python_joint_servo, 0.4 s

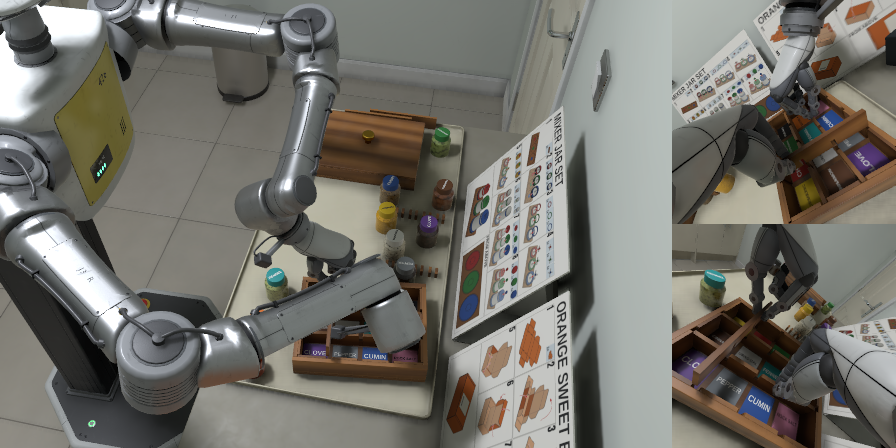R joints 72 54 -74 84 119 -59 -62, 673 -190 61, 1 0 -100, -8 100 0, 0, tips 17 42 135, 18 54 135, 7 47 76, -11 43 68. L joints 93 17 -86 91 -128 84 -76, 577 -123 94, 7 -1 -100, -99 -9 -6, 0, tips 17 -41 134, 18 -56 135, 7 -48 68, -11 -47 60. Torso joints 744. Base. Camera 694 -827 1099, -11 64 -76, 99 16 0
right.servo_j([1.248, 0.938, -1.290, 1.471, 2.074, -1.033, -1.076])
right.gripper.move(0.000)
right.move_thumb(0.017, 0.042, 0.135)
right.move_index(0.018, 0.054, 0.135)
right.move_middle(0.007, 0.047, 0.076)
right.move_ring(-0.011, 0.043, 0.068)
left.servo_j([1.626, 0.304, -1.501, 1.592, -2.236, 1.460, -1.325])
left.gripper.move(0.000)
left.move_thumb(0.017, -0.041, 0.134)
left.move_index(0.018, -0.056, 0.135)
left.move_middle(0.007, -0.048, 0.068)
left.move_ring(-0.011, -0.047, 0.060)
torso.move(0.744)
base.move(0.000, 0.000, 0.000)

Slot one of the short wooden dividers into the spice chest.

right.servo_j([1.245, 0.935, -1.291, 1.468, 2.073, -1.031, -1.077])
right.move_thumb(0.018, 0.051, 0.132)
right.move_index(0.019, 0.051, 0.133)
right.move_middle(0.007, 0.047, 0.074)
right.move_ring(-0.011, 0.044, 0.066)
left.servo_j([1.603, 0.302, -1.494, 1.596, -2.267, 1.464, -1.312])
left.move_thumb(0.020, -0.072, 0.119)
left.move_index(0.025, -0.024, 0.117)
left.move_ring(-0.011, -0.046, 0.061)
